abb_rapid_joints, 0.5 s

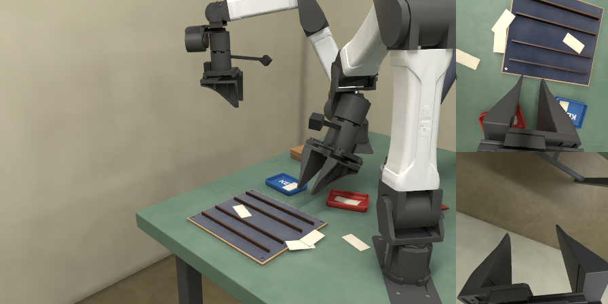R joints 0 28 72 83 90 2, 399 -296 915, -4 0 -100, 3 100 0, 75. L joints 76 7 122 66 115 -49, 207 135 860, 34 34 -88, 77 -63 6, 29. Camera 237 858 1212, 16 -92 -37, -99 -16 -2
T_ROB_R: MoveAbsJ [0.3,27.6,72.1,82.8,89.7,2.1], vmax, fine, tool0;
T_ROB_R: g_MoveTo 75.0;
T_ROB_L: MoveAbsJ [75.6,7.2,121.9,66.2,114.7,-49.4], vmax, fine, tool0;
T_ROB_L: g_MoveTo 29.3;

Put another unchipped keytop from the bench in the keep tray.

T_ROB_L: MoveAbsJ [73.1,-12.7,143.2,60.6,113.1,-47.9], vmax, fine, tool0;
